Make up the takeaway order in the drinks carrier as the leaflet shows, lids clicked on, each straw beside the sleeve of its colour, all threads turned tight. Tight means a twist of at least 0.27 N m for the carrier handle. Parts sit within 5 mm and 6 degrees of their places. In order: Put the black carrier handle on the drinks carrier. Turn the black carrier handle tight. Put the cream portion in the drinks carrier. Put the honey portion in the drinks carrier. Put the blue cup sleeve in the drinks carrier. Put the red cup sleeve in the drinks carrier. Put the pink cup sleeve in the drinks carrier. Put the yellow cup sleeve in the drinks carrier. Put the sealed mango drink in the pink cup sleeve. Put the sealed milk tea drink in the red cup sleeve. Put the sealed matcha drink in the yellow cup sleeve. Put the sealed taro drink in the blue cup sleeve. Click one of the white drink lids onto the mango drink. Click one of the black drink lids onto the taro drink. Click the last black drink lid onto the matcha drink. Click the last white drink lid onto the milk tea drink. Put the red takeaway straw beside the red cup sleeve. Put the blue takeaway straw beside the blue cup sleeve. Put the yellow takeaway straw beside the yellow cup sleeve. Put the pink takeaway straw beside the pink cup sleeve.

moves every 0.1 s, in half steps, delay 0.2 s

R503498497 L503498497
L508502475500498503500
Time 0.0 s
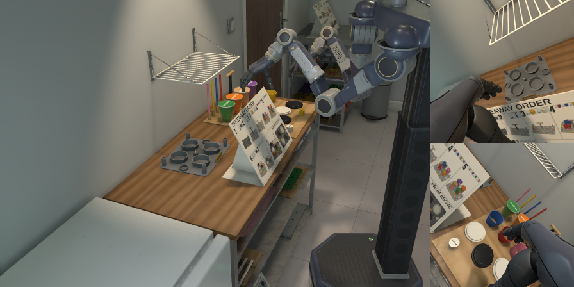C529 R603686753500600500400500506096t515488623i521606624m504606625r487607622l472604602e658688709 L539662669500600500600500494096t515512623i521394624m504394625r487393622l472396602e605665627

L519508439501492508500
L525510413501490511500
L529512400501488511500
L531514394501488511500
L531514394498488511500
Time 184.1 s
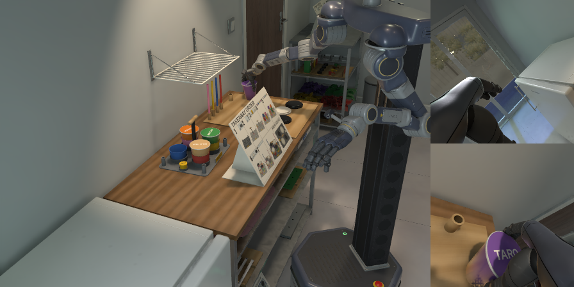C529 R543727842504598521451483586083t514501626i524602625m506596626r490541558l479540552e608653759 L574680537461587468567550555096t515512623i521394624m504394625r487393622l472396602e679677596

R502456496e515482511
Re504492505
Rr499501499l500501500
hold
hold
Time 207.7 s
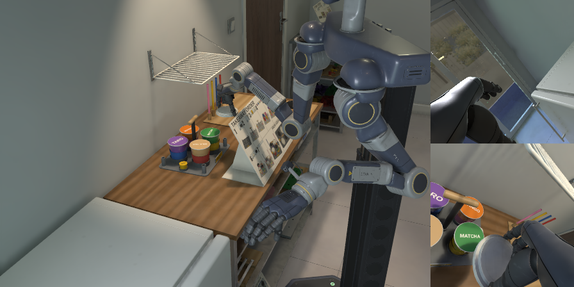C529 R504694684506600508440497580066t514491624i515601625m506544566r490542559l479540554e575688628 L524680459459587472572550549096t515512623i521394624m504394625r487393622l472396602e633676509

R425484432499510498500e443480529
R421484436500510500500e434476525
R418484439498510501500
R416484443498510501500
R413488448500510500500
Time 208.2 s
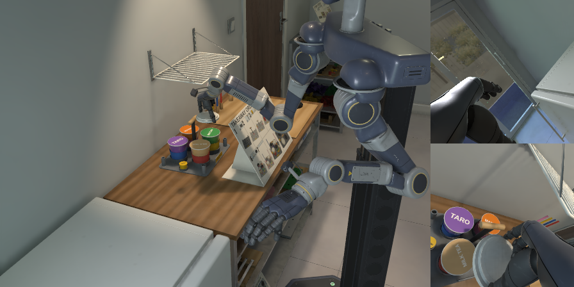C529 R483691665507600507448498585066t515491624i515601625m506544566r490542559l479540554e561684635 L524680459459587472572550549096t515512623i521394624m504394625r487393622l472396602e633677509

R410494457500512500500
R407502466498514501500
R408520485498516501500
R414536508500518503500
R435552535500520503500
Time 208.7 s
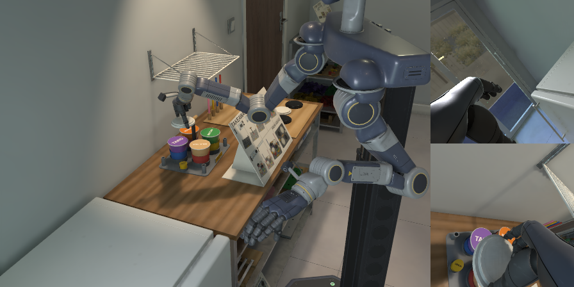C529 R457690653508600505459498591066t515491624i515601625m506544566r490542559l479540554e538672635 L524680459459587472572550549096t515512623i521394624m504394625r487393622l472396602e633677509

R458562558500522503500
R482564574501520502500
R500558579501516502500
R512546572500512503500
R517534559500510503500
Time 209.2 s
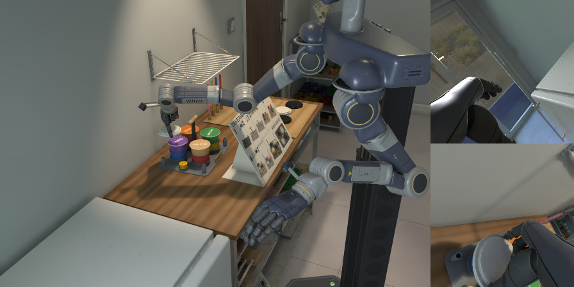C529 R443706666509599504478498597066t515491624i515601625m506544566r490542559l479540554e525659633 L524680459459587472572550549096t515512623i521394624m504394625r487393622l472396602e633676509

R520526554501508502500
R522522553501508502500
R522520553500508500500
R523518551500506500500
R526514549500504500500
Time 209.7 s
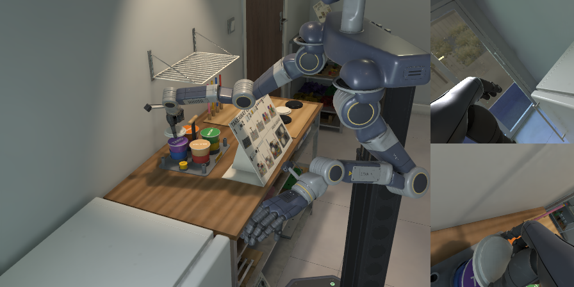C529 R447714682508600503487498599066t515491624i515601625m506544566r490542559l479540554e524657637 L524680459459587472572550549096t515512623i521394624m504394625r487393622l472396602e633676509

R532514549500506500500
R533512548501506502500
R535512544501504502500
R538510544501504502500
R535508541t499507502
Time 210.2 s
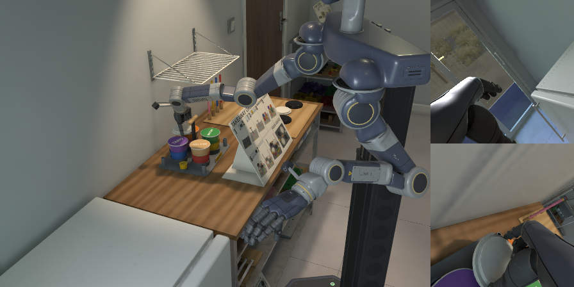C529 R455719696509600503492498600066t515491624i515601625m506544566r490542559l479540554e527657643 L524680459459587472572550549096t515512623i521394624m504394625r487393622l472396602e633676509

R522504523502502499500
R510500505
hold
hold
hold
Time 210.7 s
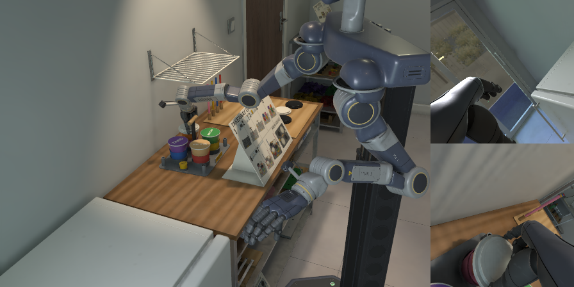C529 R461721703509600503494498600066t514491624i515601625m506544566r490542559l479540554e531660646 L524679459459587472572550549096t515512623i521394624m504394625r487393622l472396602e633676509

hold
R503496500
hold
hold
R504498499
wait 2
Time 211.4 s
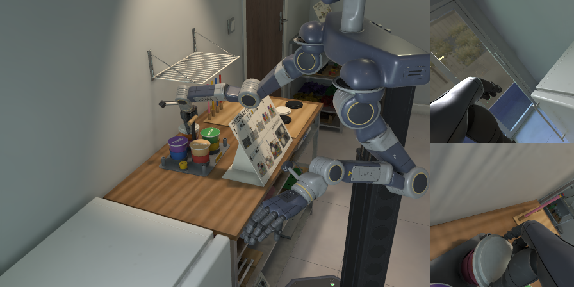C529 R461721703509600503494497600066t514491624i515601625m506544566r490542559l479540554e532660646 L524680459459587472572550549096t515512623i521394624m504394625r487393622l472396602e633676509

R503500500
R503504503
R503508503
R503510500
hold
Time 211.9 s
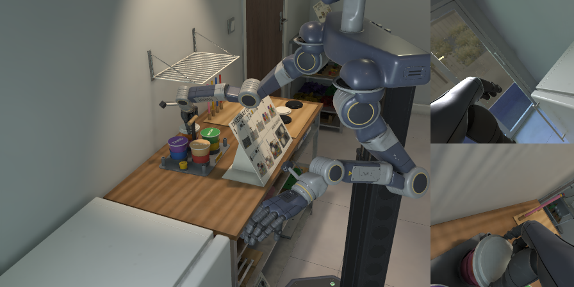C529 R461722703509600503494497600066t514491624i515601625m506544566r490542559l479540554e532660646 L524680459459587472572550549096t515512623i521394624m504394625r487393622l472396602e633676509

Rt502508502i500492502
hold
hold
Rt501510502i500490502
R503504497500500500500t501518503i500483502
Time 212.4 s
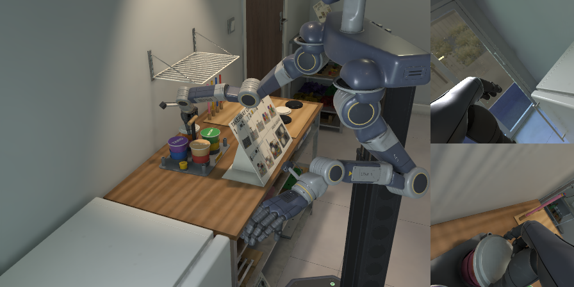C529 R461722703509600503494497600067t514490624i515600625m506544566r490542559l479540554e531660646 L524680459459587472572550549096t515512623i521394624m504394625r487393622l472396602e633676509

R503508497t502526503i501475502m500501499r500501499l500501499
R503510497m500501498r500501498l500501498
R503514497i501474503m500501497
R504518499r500501498
R504520499l500500499
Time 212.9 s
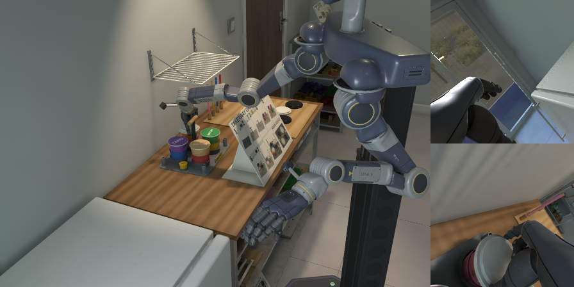C529 R461723703508600503494498600066t514492624i515600625m506545565r490542558l478541552e531659646 L524680459459587472572550549096t515512623i521394624m504394625r487393622l472396602e633676509

R504524499
R504524499
R507528499
R507530499
R507532499t501527503i503475503m500500499
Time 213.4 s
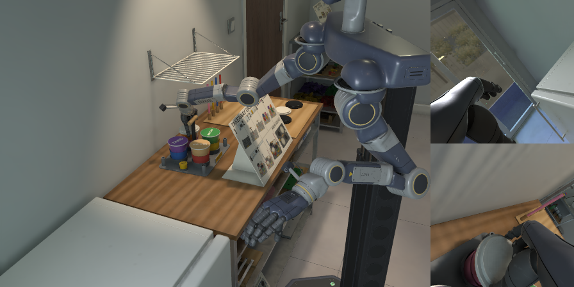C529 R460725703508600504494496600067t515491624i513600625m506545563r490543556l478541551e530658646 L524680458459587472572550549096t515512623i521394624m504394625r487393622l472396602e633677509

R507532499
hold
R508528501
hold
R510526499
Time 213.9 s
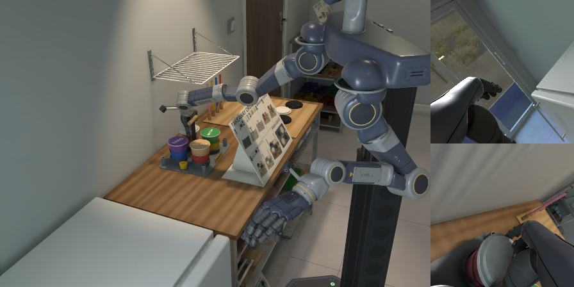C529 R460726703508600505494496600068t513490623i514601625m506545562r490543556l478541551e529657645 L524680458459587472572550549096t515512623i521394624m504394625r487393622l472396602e633677509

hold
hold
R511516501495500497500
R515508503493500495500
R513508502
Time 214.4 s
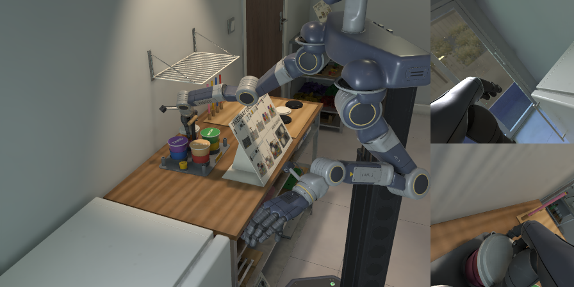C529 R460726703508600504494496600068t513490623i514601625m506545562r490543556l478541551e529657645 L524680458459587472572550549096t515512623i521394624m504394625r487393622l472396602e633677509

hold
hold
hold
Rt496491497i500508498
R508512501i500509497
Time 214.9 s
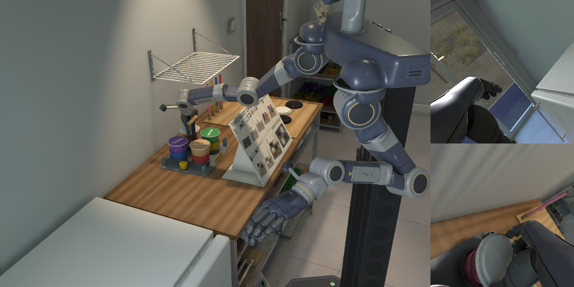C529 R461725703509600503494498600067t515491623i515601625m506545562r490543556l478541551e530658646 L524680458459587472572550549096t515512623i521394624m504394625r487393622l472396602e633677509

Rt495491496i499509496
Rt496490495i499508497
Rt498491495
Rt500498499i501504498l500501500
Rt503503501i503498501
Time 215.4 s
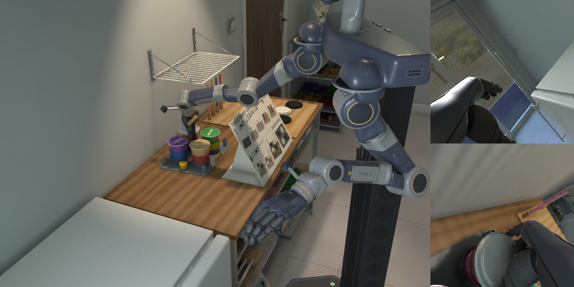C529 R462727704510599502494499600085t509478618i514611621m506545562r490543556l478541551e530658646 L523679459459587472572550549096t515512623i521394624m504394625r487393622l472396602e633677509

Rt505507504i503496502
Rt503505503i503496502
Ri502496502
Rt500502501
hold
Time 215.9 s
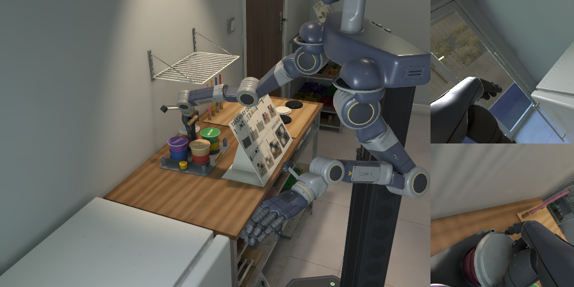C529 R462727704510600502494499600081t514481620i518609622m506545562r490543556l478542551e530658646 L524679459459587472572550549096t515512623i521394624m504394625r487393622l472396602e633676509

R502496499t501501500i501501500
R499486498t501499500
R495472497i500502499
R493460495t499499500
R489456491t498500500i501502499
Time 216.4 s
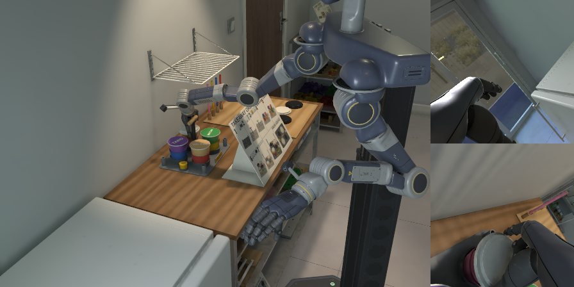C529 R461725704510600502494499600080t514482620i520609623m506545562r490543556l478542551e530658646 L524679459459587472572550549096t515512623i521394624m504394625r487393622l472396602e633676509

R474466467t498501500
R459474440500498500500
R455478420501494502500i501504499
R457472413504490505500e491506474
R471464414507482508500
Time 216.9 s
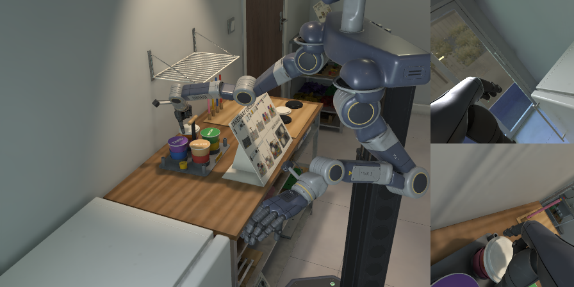C529 R453716694509600502492499600079t512482620i520607624m506545562r490543556l478542551e527656643 L524679459459587472572550549096t515512623i521394624m504394625r487393622l472396602e633676509

R488456423508474509500i501501500
R515456444506472510500
R536456469508470512500
R560460493505468512500
R579464511504468510500
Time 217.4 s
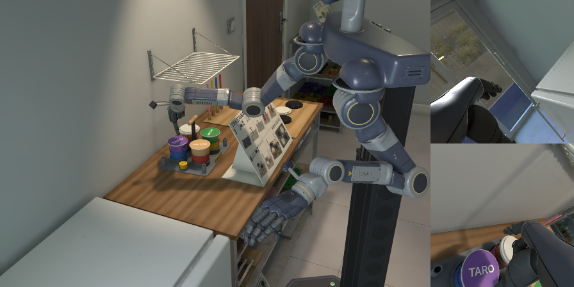C529 R449706675500600510472491596080t512482620i522610623m506545562r490543556l478542551e534666639 L524680459459587472572550549096t515512623i521394624m504394625r487393622l472396602e633676509

R590470531502472509500
R593480544501476507500
R593492552498482504500
R589502557494488500500
R585510561495492497500
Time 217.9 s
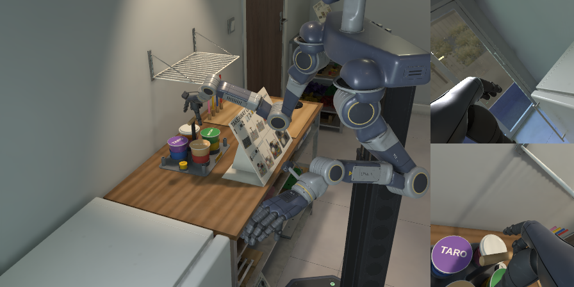C529 R471698681488599510449485585080t512482620i522609623m506545562r490543556l478542551e559682638 L524679459459587472572550549096t515512623i521394624m504394625r487393622l472396602e633676509

R580514565493496495500e535508501
R578516565492498494500e526502509
R576516566493500492500
R576518569492502491500
R574520571492502491500
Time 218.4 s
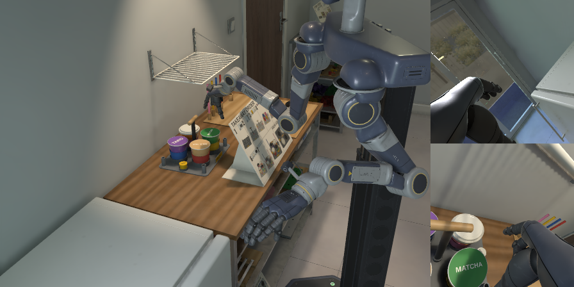C529 R494701699491600503444492582080t512482620i522609623m506545562r490543556l478542551e571686636 L524680459459587472572550549096t515512623i521394624m504394625r487393622l472396602e633677509

R572520570492502491500
R570516572492504491500
R570512574492504491500
R570510574493504492500
R570504574493504495500
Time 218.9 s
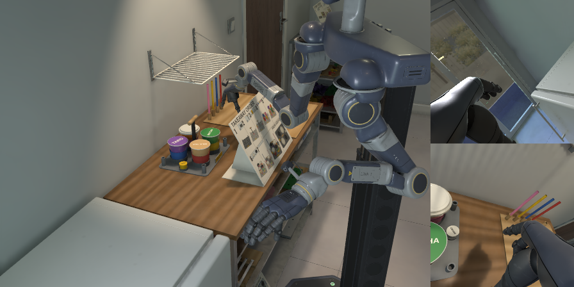C529 R514707718500600495446504584080t512482620i522609623m506545562r490543556l478542551e574684642 L524680459459587472572550549096t515512623i521394624m504394625r487393622l472396602e633677509

R570498574493502495500
R570494574496502495500e516470552
R571494573497502497500
R574494571499504498500
R575494568
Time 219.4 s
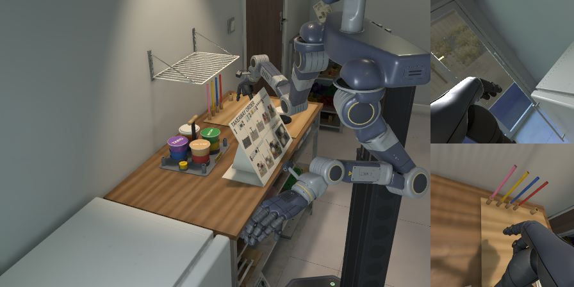C529 R533708740505599489448512585080t512482620i522609623m506545562r490543556l478542551e576677656 L524680459459587472572550549096t515512623i521394624m504394625r487393622l472396602e633677509

R578500562503506500500
R583510556506508500500
R584528541510510499500
R583542531513514499500
R578558520513516497500
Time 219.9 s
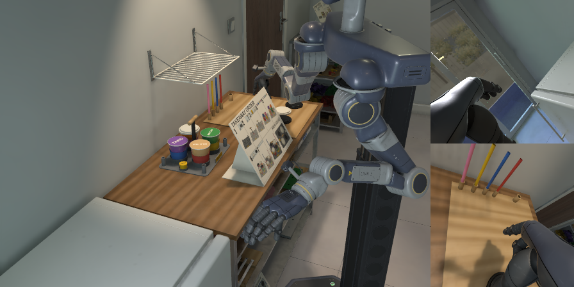C529 R555709758505599490453511587080t512482620i522609623m506545562r490543556l478542551e581668666 L524679459459587472572550549096t515512623i521394624m504394625r487393622l472396602e633677509

R573566514513516497500
R566574506513514497500e504520478
R558580500513512497500
R541576499510510496500
R527566498506506498500
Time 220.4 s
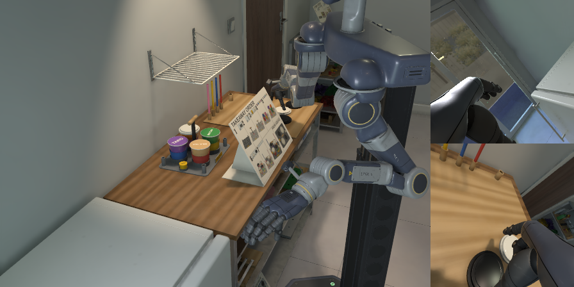C529 R575728763506600501466501594080t512482620i522609623m506545562r490543556l478542551e585672663 L524679459459587472572550549096t515512623i521394624m504394625r487393622l472396602e633677509

R514540498504502499500
hold
hold
hold
hold
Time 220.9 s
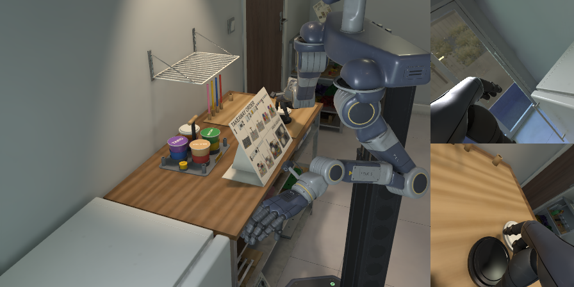C529 R580739763507600505469498595080t512482620i522609623m506545562r490543556l478542551e586673661 L524679459459587472572550549096t515512623i521394624m504394625r487393622l472396602e633677509

hold
R499498498
R497498500
hold
hold
R500498497
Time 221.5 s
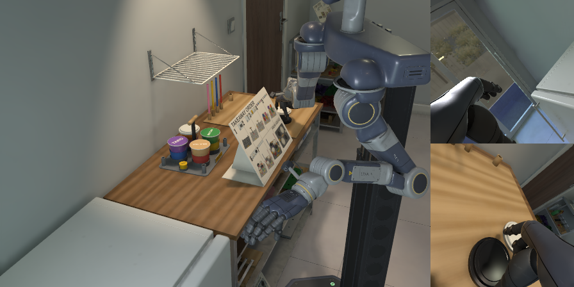C529 R580739764507600505469498595080t512482620i522609623m506545562r490543556l478542551e586673661 L524679459459587472572550549096t515512623i521394624m504394625r487393622l472396602e633677509

hold
R500506500
R502522506
R502532509500498500500
R501530504
R501520502503500500500
hold
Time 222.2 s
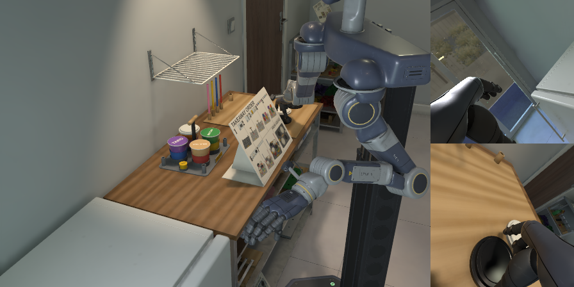C529 R580744765507600504468498595080t512482620i522609623m506545562r490543556l478542551e586669665 L524679459459587472572550549096t515512623i521394624m504394625r487393622l472396602e633677509

hold
Rt501501501
hold
R500500497
Rt503509504i494494502m500499512r500497510l501497508
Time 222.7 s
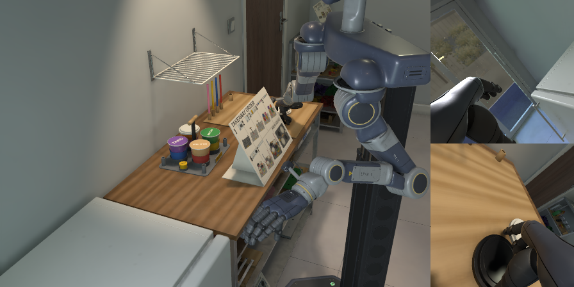C529 R580747765507600506468497595080t512482621i522609623m506545562r490543556l478542551e585668666 L524679459459587472572550549096t515512623i521394624m504394625r487393622l472396602e633677509

Rt503510504i494492502
R500498497500500500500l501498507
Ri498495501
Rt501503501i499501500
Rt501507502i500497501m500500498r500500499l500500499
